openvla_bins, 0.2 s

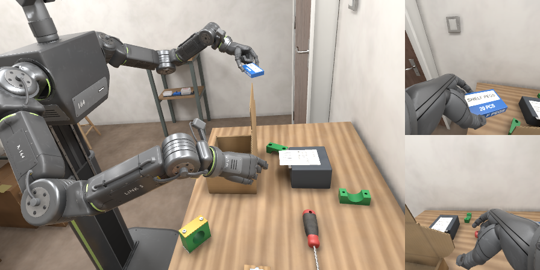R 113 74 631, 37 23 90, 92 6 -39, 42, tips 13 2 104, 13 76 105, 5 37 62, -8 34 56, -17 33 50. L 179 -259 994, 33 93 -15, -93 30 -19, 31, tips 13 -10 105, 13 -69 105, 5 -38 53, -8 -35 47, -18 -35 43. Base. Camera 589, -16 -85 -50

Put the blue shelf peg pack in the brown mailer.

128 128 128 128 128 128 133 128 128 128 128 128 128 128 128 128 128 128 128 128 128 128 128 128 128 128 128 128 48 128 128 128 128 128 128 128 128 128 128 128 128 128 128 128 126 122 134
